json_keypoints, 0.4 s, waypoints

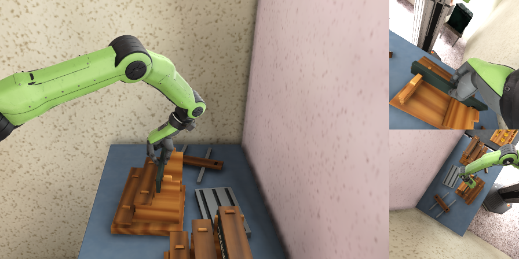R 468 -397 203, 4 -4 -100, -37 93 -5, 6, tips 15 34 124, 24 54 125, 8 55 126, -10 43 55. Base. Camera -413 -844 800, 84 32 -44, 37 -93 4
{"arm": {"points": [463.2, -392.4, 322.4, 472.5, -409.3, 203.2, 463.1, -385.5, 201.9], "thumb": [15.1, 34.0, 124.0], "index": [24.3, 54.5, 125.1], "middle": [7.6, 54.7, 125.7], "ring": [-9.9, 43.2, 55.3]}, "base": [0.0, 0.0, 0.000]}

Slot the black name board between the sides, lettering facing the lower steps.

{"arm": {"points": [461.5, -395.2, 319.8, 468.8, -407.9, 200.3, 461.4, -389.3, 199.6], "thumb": [16.5, 55.3, 115.9], "index": [21.0, 42.7, 120.1], "middle": [6.3, 46.8, 121.7], "ring": [-9.9, 42.7, 55.7]}, "base": [0.1, 0.0, 0.000]}
